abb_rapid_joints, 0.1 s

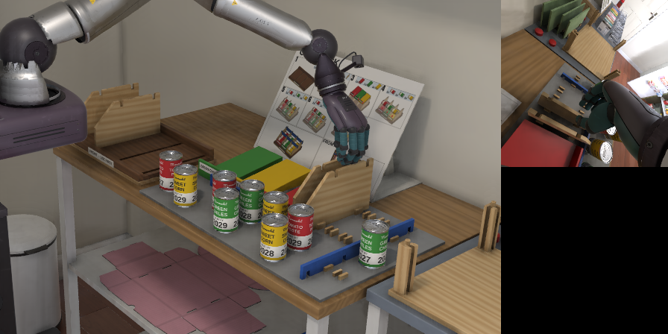R joints 5 70 -51 62 28 46 48, 603 -380 984, -1 12 -99, 4 -99 -12, 19, tips 15 30 124, 21 64 125, 4 64 125, -12 65 122, -28 67 109. Torso joints 795. Base. Camera -618 -1531 1662, 59 71 -39, 78 -63 4
MoveAbsJ [5.3,69.9,-51.4,62.4,28.4,45.9,47.7], vmax, fine, tool0;
g_MoveTo 19.2;
Set_thumb [15.1,29.8,124.1];
Set_index [21.3,64.0,125.3];
Set_middle [3.6,64.0,125.1];
Set_ring [-12.2,65.0,121.5];
Set_little [-28.0,66.9,109.3];
Set_torso [795.0];
Set_base [0.0,0.0,0.0];

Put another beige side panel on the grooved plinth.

MoveAbsJ [5.6,71.9,-50.6,62.3,28.8,44.1,48.4], vmax, fine, tool0;
g_MoveTo 19.0;
Set_thumb [15.3,30.3,124.2];
Set_index [21.2,63.1,125.5];
Set_middle [3.6,64.2,125.2];
Set_little [-27.9,66.7,109.3];
Set_base [-0.1,0.1,0.0];
